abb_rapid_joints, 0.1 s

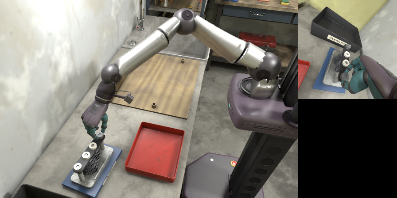R joints 11 70 61 69 -42 37 -28, 644 294 991, 0 0 -100, 42 91 0, 13, tips 14 26 124, 17 63 126, 6 45 69, -10 42 62, -21 40 56. Torso joints 772. Base. Camera 357 810 1697, 13 -72 -68, -98 -20 1
MoveAbsJ [11.1,69.9,60.5,69.3,-42.1,37.1,-28.0], vmax, fine, tool0;
g_MoveTo 12.8;
Set_thumb [13.9,26.2,124.4];
Set_index [17.1,63.3,125.5];
Set_middle [6.2,44.7,69.4];
Set_ring [-9.7,42.3,61.8];
Set_little [-21.0,40.5,56.4];
Set_torso [772.3];
Set_base [0.0,0.0,0.0];

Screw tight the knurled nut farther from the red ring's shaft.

MoveAbsJ [11.1,69.7,60.5,69.5,-42.1,37.0,-27.8], vmax, fine, tool0;
g_MoveTo 12.5;
Set_thumb [16.8,24.8,124.4];
Set_index [14.7,64.8,125.5];
Set_middle [6.2,44.7,68.6];
Set_ring [-9.8,42.3,61.9];
Set_little [-21.1,40.6,56.0];
